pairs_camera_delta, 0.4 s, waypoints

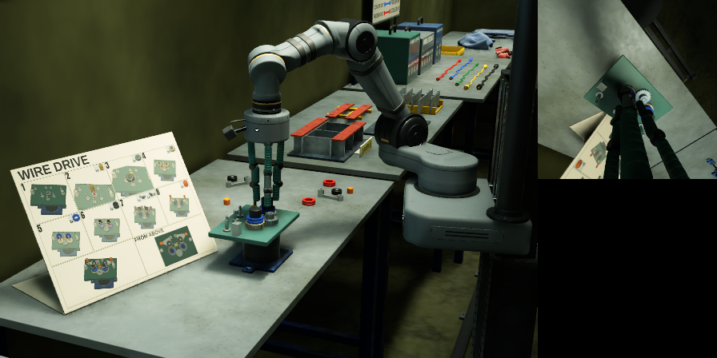R -5 40 1698, 0 95 31, 91 14 -40, 35. Base. Camera 699, 1 -95 -31

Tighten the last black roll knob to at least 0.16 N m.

position x=+0 y=+0 z=+1 rotation rx=+0.1 ry=-16.3 rz=-5.5 | base forward=+0 left=+0 turn_left=+0.0
